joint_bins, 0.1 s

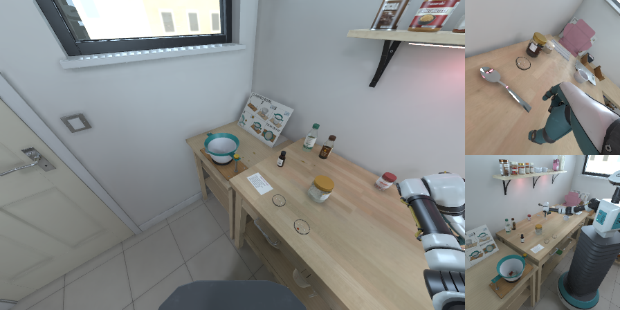R joints 21 53 60 12 -101 108, 298 -723 153, 3 -4 -100, -70 -71 0, 49, tips 15 3 125, 15 90 126, 6 44 75, -10 40 66, -21 39 59. Torso joints 428. Base. Head 0 41. Camera 69 0 720, 75 0 -66, 0 -100 0

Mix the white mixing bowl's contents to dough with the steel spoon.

123 130 135 132 125 131 130 128 128 128 128 128 128 128 128 128 128 128 128 128 128 128 128 132 124 128 128 128
